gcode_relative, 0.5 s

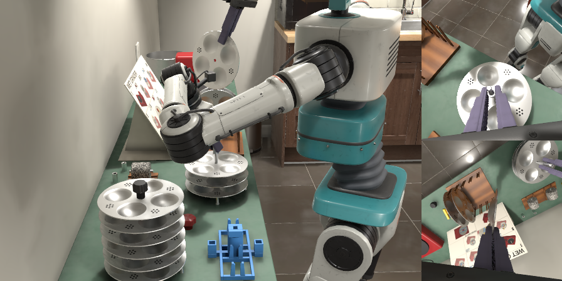R 455 -148 1194, 37 9 -92, 18 97 16, 2. L 371 87 943, -19 -46 -87, -92 39 0, 14. Base. Camera -219 1264 1495, 42 -82 -38, -89 -45 -2

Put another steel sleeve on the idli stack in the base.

T1 G91 G1 X0.0 Y0.0 Z0.0 A0.0 B0.0 C0.0 S0.0
T2 G91 G1 X-0.5 Y0.0 Z-26.4 A0.0 B0.0 C0.0 S41.9
